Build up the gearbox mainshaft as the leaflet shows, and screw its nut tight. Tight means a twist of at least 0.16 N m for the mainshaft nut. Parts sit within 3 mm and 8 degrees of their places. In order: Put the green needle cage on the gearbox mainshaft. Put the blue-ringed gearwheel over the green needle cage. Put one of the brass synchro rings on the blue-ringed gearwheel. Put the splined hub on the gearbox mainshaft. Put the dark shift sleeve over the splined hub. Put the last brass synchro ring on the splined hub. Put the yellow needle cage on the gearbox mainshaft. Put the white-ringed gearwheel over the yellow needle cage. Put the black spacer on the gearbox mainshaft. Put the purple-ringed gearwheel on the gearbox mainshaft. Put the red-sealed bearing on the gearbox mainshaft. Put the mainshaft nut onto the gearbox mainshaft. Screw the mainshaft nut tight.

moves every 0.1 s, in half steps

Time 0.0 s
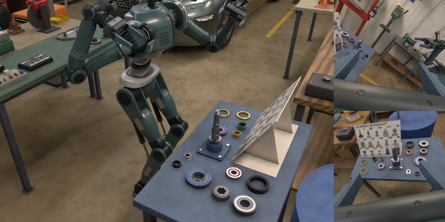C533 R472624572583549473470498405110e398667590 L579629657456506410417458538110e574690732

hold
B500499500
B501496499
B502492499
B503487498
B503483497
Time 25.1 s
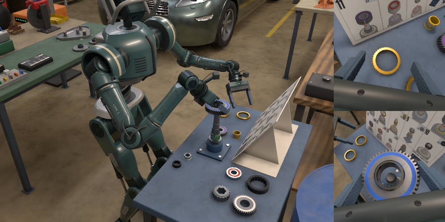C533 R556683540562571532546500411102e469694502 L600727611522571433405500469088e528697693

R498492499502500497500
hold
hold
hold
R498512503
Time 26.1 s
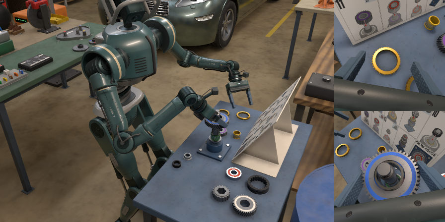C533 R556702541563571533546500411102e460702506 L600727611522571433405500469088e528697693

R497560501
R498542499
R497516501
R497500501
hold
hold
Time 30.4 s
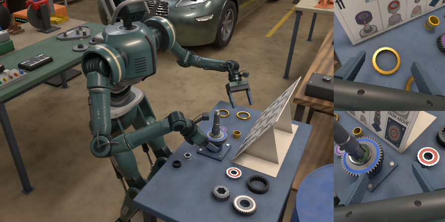C533 R547717517566570527538500407084e439702499 L600727611522571433405500469088e528697693

R503522392498514499500e488490488 L502514489
R504522390498514499500 L504526482501498498500
R504522390500514500500 L508538475
R504520390501514498500 L510544476
R505520393498514499500 L507540485
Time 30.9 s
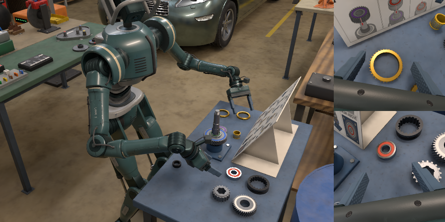C533 R548723489569570519526500404084e438698495 L601734606523572434405500468088e529700688

R505518400498514499500 L501528494500500500470
R502514424500510500500 L500516500
R501510449500508500500
R500506474
hold
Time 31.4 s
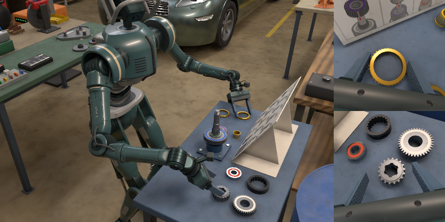C533 R548726471570570513518500402084e441696493 L602738606523571434405500468069e528701687

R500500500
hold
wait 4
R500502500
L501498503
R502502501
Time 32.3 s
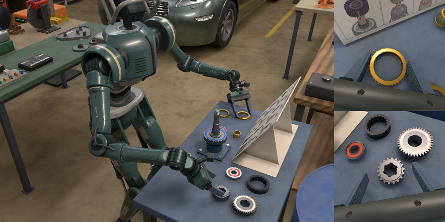C533 R548726471570570513518500402084e441696493 L602738606523572434405500468068e528701687

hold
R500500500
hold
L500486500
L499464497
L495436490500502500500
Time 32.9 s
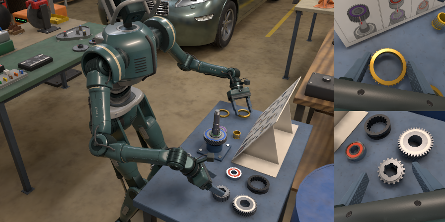C533 R549726471570570513518500402084e441696493 L601733606523572434405500468069e529700688

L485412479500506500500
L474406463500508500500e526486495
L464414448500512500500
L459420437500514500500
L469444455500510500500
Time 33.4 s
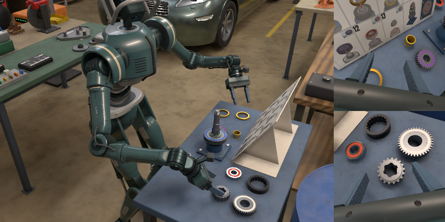C533 R548727471570570513518500402084e441696493 L593711594517572432403501477058e537697685

L485476482
hold
hold
L504512512500498500530
L509524524500496500500
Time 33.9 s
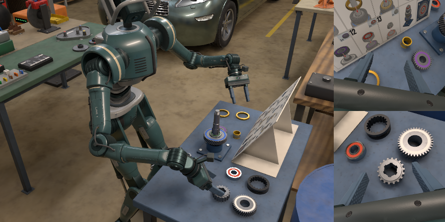C533 R548726471570570513518500402084e441696493 L593711594517572433403501477065e538696685

L514540542500494500500
L519552554500492500500
L522556560499492502500
L519554556499492502500
L516542543500494500500
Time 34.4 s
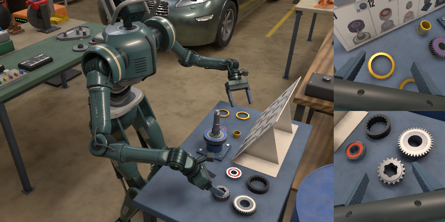C533 R549726471570570513518500402084e441696493 L598724608521572433405500470088e530696692

L511528528500496500500
L506514513
hold
hold
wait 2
L502512492
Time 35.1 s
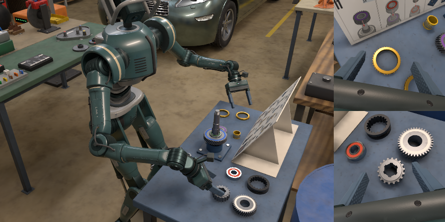C533 R548726471570570513518500402084e441696493 L599727610521572433405500469088e529696694

L506526483
L508538475e500524469
L508542475501500498500
L503540483
L501532494
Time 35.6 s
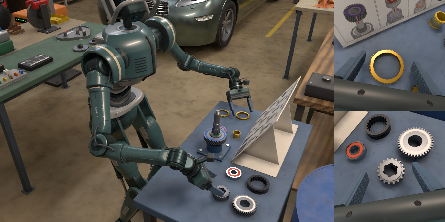C533 R549726471570570513518500402084e441696493 L600736605522572434405500469088e529701687

L500518500
hold
hold
L500500500500500500470
hold
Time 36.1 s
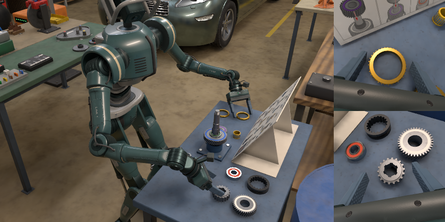C533 R548726471570570513518500402084e441696493 L600738605522572434405500469079e528701687

hold
hold
hold
hold
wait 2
L500478500
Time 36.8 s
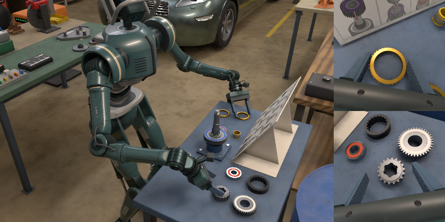C533 R549726471570570513518500402084e441696493 L600738605522572434405500469068e528701687

L498452496
L492422486498502499500
L482410472500506500500
L471408456500510500500
L463414445500512500500
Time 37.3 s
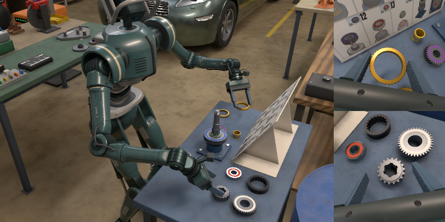C533 R549726471570570513518500402084e441696493 L596717598519572433404501474068e534697688

L458420439499514502500e534496467
L456420438499514502500
L455420435498514499500
L455420435498514499500
L455422435500514500500
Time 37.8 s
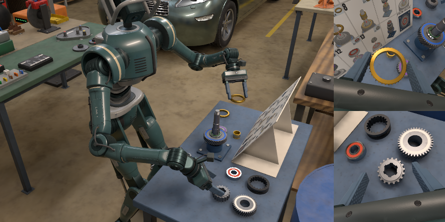C533 R549726471570570513518500402084e441696493 L584696582510572431401501486068e544695678

L457422436500514500500
L455424435500516500500
L452426433499516502500
L449438427500516500500e533482415
L445456422500518500500e523488413
